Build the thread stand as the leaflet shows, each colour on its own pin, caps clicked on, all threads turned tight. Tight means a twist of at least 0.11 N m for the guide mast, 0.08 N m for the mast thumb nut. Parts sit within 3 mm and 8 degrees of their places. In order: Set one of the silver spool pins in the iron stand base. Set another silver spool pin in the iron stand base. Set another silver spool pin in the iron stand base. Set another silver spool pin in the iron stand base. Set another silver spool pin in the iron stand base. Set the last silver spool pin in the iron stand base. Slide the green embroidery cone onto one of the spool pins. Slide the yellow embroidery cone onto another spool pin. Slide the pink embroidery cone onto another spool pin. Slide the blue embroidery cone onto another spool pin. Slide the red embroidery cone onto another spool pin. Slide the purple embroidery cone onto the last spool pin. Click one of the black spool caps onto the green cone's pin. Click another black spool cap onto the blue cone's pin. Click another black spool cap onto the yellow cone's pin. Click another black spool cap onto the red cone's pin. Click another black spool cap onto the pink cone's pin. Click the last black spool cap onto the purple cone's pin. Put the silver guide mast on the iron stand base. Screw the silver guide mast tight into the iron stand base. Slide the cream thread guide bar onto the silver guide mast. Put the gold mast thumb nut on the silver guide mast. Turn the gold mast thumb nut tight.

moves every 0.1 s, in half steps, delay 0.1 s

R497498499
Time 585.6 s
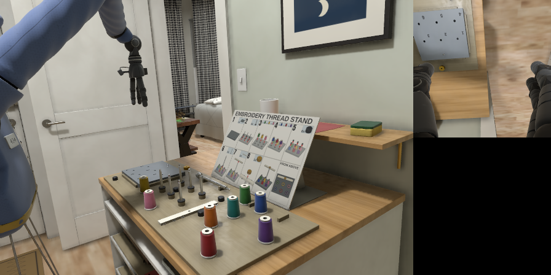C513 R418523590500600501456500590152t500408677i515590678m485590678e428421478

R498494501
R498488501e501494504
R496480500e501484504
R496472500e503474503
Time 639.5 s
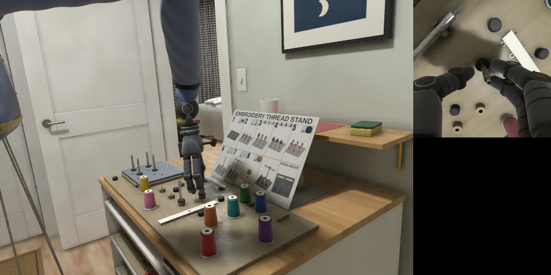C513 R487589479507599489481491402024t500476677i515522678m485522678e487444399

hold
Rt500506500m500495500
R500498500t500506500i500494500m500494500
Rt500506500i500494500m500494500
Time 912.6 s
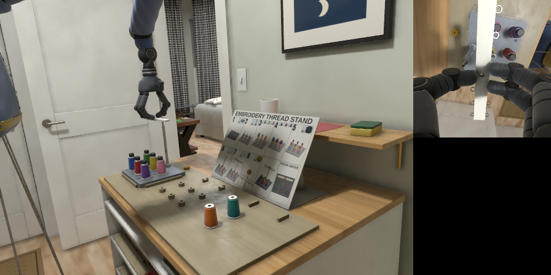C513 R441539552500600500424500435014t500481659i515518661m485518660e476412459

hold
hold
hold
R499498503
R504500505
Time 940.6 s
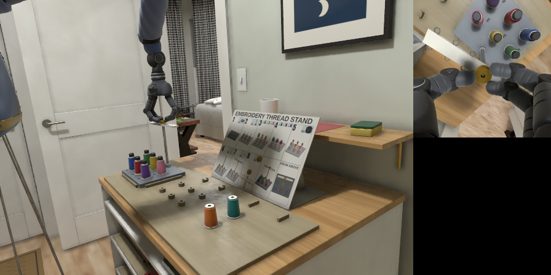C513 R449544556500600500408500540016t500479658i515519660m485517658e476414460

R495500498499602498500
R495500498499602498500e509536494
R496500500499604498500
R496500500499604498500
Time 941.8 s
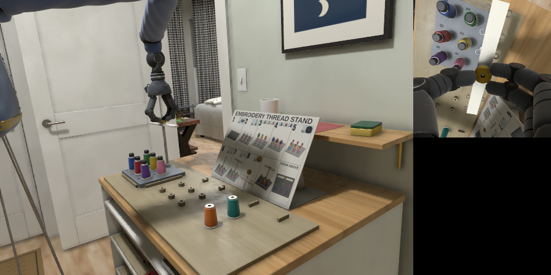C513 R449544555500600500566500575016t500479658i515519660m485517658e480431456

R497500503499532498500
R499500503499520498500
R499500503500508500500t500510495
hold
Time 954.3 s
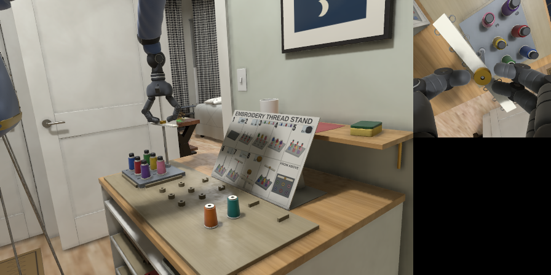C513 R449544556500600500401500489032t500472658i515526660m485526660e472406463

R498496501500398500500e482466514
R498496501500398500500
R496498501501398502500e479464517
R498498501501396502500
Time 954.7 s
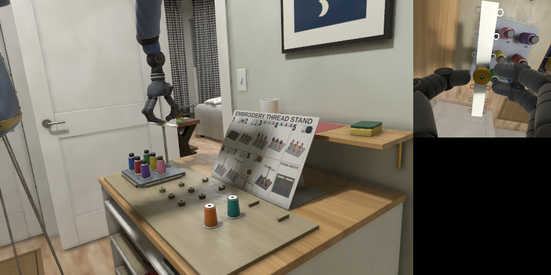C513 R449544556500600499434500425032t500472658i515526660m485526660e468399466

R499496503502394499500
R496498501500394500500e474464521
R498498501501394502500
R498496501501392502500e470464523
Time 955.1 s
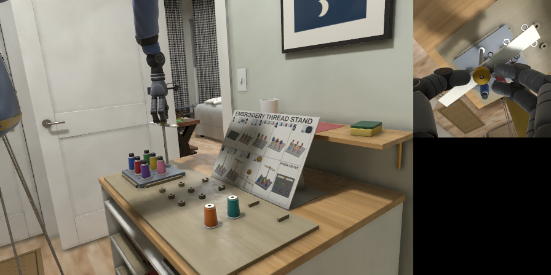C513 R449544556500600500504499400032t500472658i515526660m485526660e463390470

R498496501501392502500
R496496501500392500500
R496498501500394500500e465468527
R498498501501394502500
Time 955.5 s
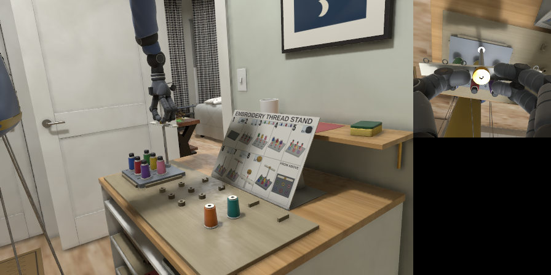C513 R449544556500600500573500432032t500472658i515526660m485526660e456382475

R498498501501394502500e462470528
R498498501501394502500
R496496501500394500500
R498496501500394500500
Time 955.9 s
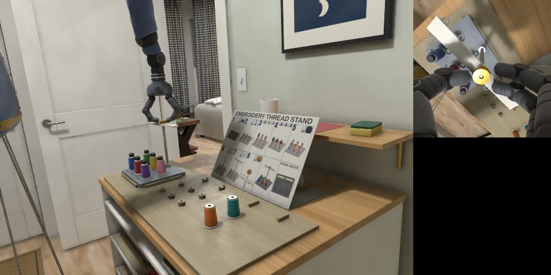C513 R448544556500600500600500502032t500472658i515526660m485526660e447375481

R498498501501402502500e460478531
R498498501501440502500
hold
R498498501500498500500
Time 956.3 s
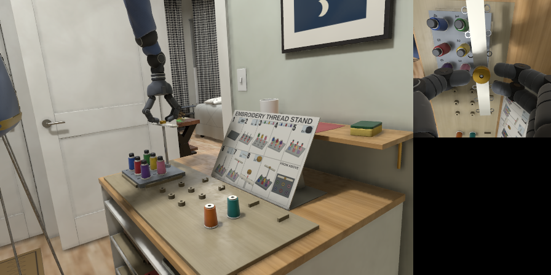C513 R448544556500600500584500555032t500472658i515526660m485526660e439370487

hold
Rt500506500i500495500m500495500
R496500501t500505500i500496500m500496500e515512494
Rt500505499i500497499m500497499e520516492
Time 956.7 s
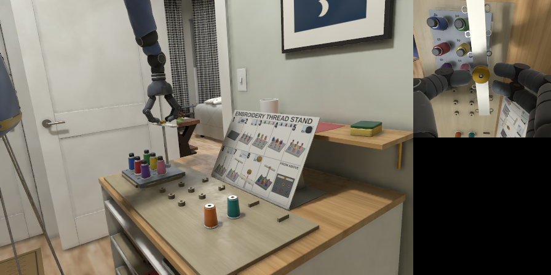C513 R449544556500600500584500555028t500474658i515524660m485524660e439370487

R498500501t500508496i500494497m500494497
R498500501t500513493i500491495m500491495
Ri500491496m500491496
R499498503501500497500t500513494i500491497m500492497
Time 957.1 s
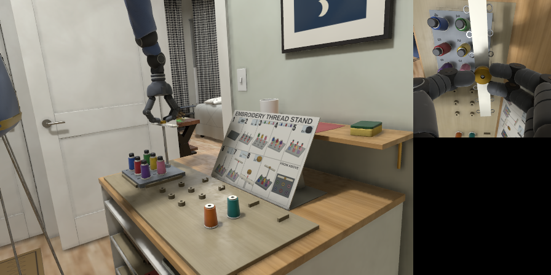C513 R448545556500600500584501555018t500478657i515519658m485518657e441371486

Rt500513494
R501498504i500490496m500492497
Rt500514494i500489496m500491497
R501500504500508500500t500514493e519516493
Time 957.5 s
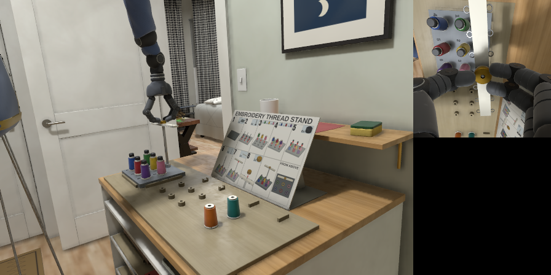C513 R448545556500600500584499555017t500479657i515519659m485517658e441371486

R501500502500542500500e539530478
R501502502500576500500i500490495m500492496
R501502502500596500500
R499502503500604500500e555550465
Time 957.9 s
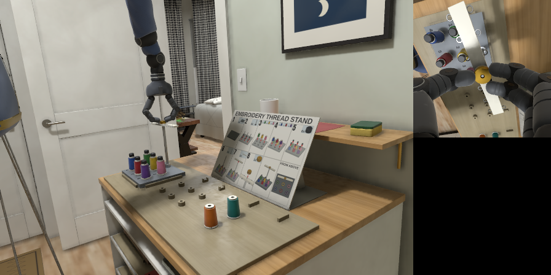C513 R448544556500600500598500522017t500479658i515519659m485517658e447374481

R499502503499606498500e569568456
R501502502499604498500t500513493i500491495m500493496
R501502502500606500500
R501502502500608500500
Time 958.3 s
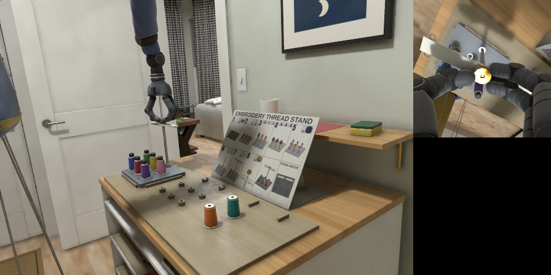C513 R448544556500600501587500450017t500479658i515519659m485517658e458385473

R500502500498608501500e533546480
R500502500497608499500
R500502500499610498500
R500500500499610498500
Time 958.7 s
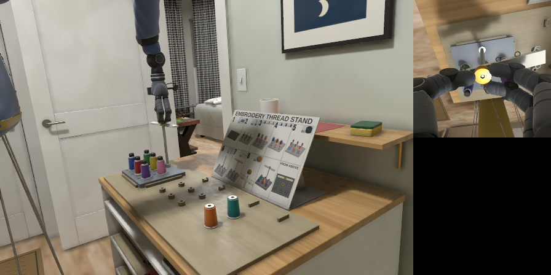C513 R448544556500600500527500404017t500479658i515519659m485517658e465393469

R501500497500608500500e524544484
R499500498500606500500
R499500496499604498500
R499500496497604499500
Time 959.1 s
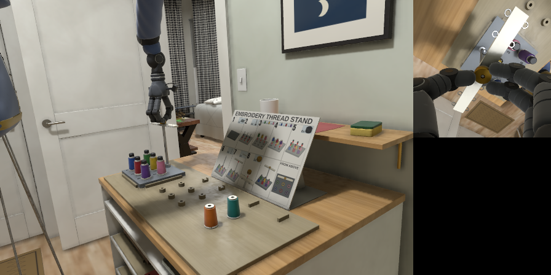C513 R448544556500600501452501412017t500479658i515519659m485517658e470402464

R499500496497602499500e519544488
R499500496500602500500e515538490
R497500497499600498500
R496500495499596498500e509522494
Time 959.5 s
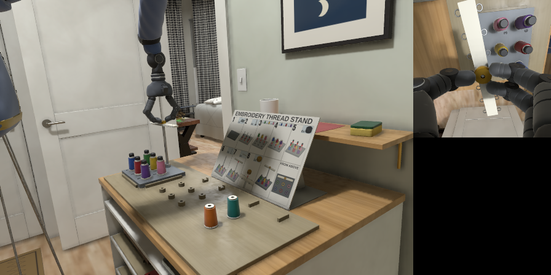C513 R449544556500600500406500466017t500479658i515519659m485517658e474410462

R496500495500594500500e507520495
R496500495500596500500
R496500495500600500500
R494500496497604499500e510536494
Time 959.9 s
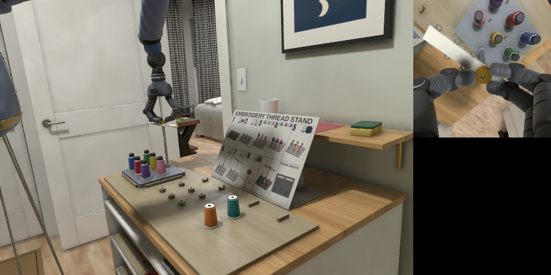C513 R449544556500600501406500534017t500479658i515519659m485518658e476414460

R495500498497604499500
R493500498499604498500
R495500498499602498500e510536492
R495500498500604500500
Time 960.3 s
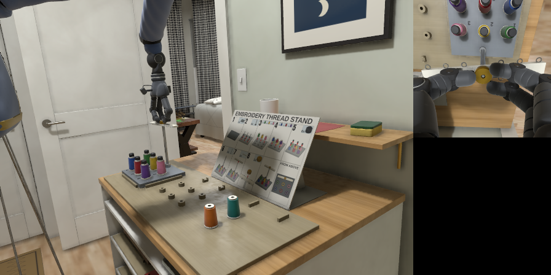C513 R449544556500600501454500589017t500480658i515520659m485518658e478422458

R493500498500604500500
R496500500497604499500t500512494i500489494m500491496e507536497
R496500500497602499500
R494500500499602498500e504528499
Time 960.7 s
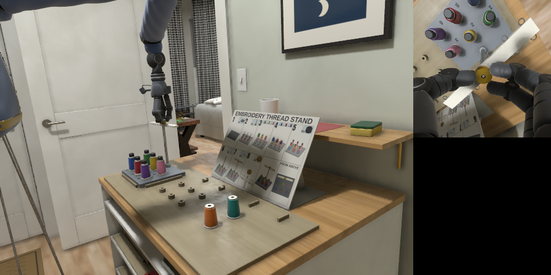C513 R449544555500600500525500597017t500480658i515520659m485518658e480429456

R496500500500604500500
R496500501500584500500
R498500501500546500500
hold
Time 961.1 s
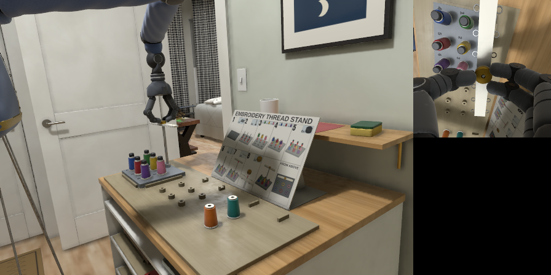C513 R449544555500600501578500562017t500480658i515520659m485518659e481434456

hold
R496498501t500509496i500491496m500493497e496484506
Rt500503499i500496499m500497499e496476506
R496496500t500499500i500501500m500501500
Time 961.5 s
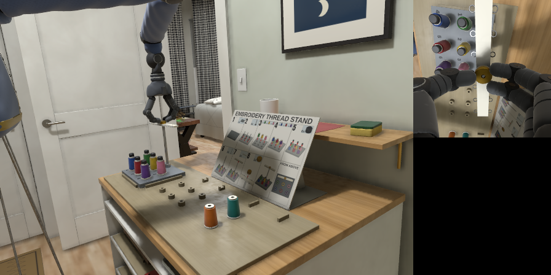C513 R449544555500600500580500560017t500480658i515520659m485518659e481434456

Rt500498500i500502500m500502500
Rt500496500i500504500m500504500
R498498501t500495500i500505500m500505500
Rt500494500i500505500m500506500
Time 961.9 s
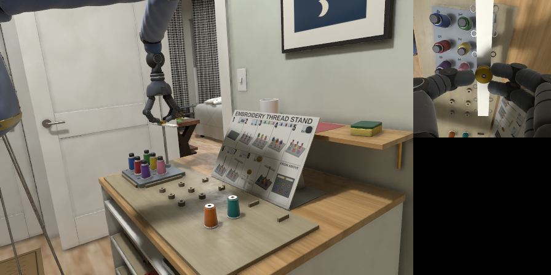C513 R448544555500600501580500560022t500477658i515522660m485521659e480431456

R496498501500494500500i500503500m500505501e496490506
R496498501500464500500e493472509
R498496501500432500500
R498496501500412500500e492468507
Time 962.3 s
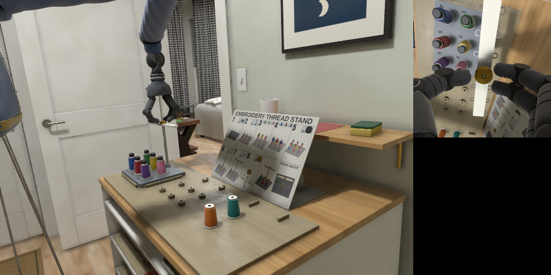C513 R448544555500600500568500573031t500472658i515526660m485526660e480428457

R498498501500404500500
R496498501500400500500
R496498501500400500500e492470507
R498498501500400500500
